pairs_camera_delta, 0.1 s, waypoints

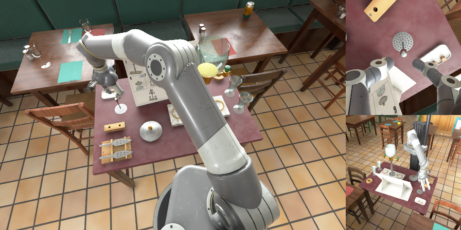R -309 -113 861, -2 50 87, -86 -46 24, 34, tips 0 -30 176, 30 125 157, 0 27 178, -30 122 159. Base. Camera 1585, 0 -51 -86

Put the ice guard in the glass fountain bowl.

position x=-1 y=+9 z=+17 rotation rx=+0.4 ry=-0.5 rz=+0.1 thumb thumb_x=+0 thumb_y=+0 thumb_z=+0 index index_x=+0 index_y=+1 index_z=+0 middle middle_x=+0 middle_y=+0 middle_z=+0 ring ring_x=+0 ring_y=+2 ring_z=-2 | base forward=-1 left=+0 turn_left=+0.0
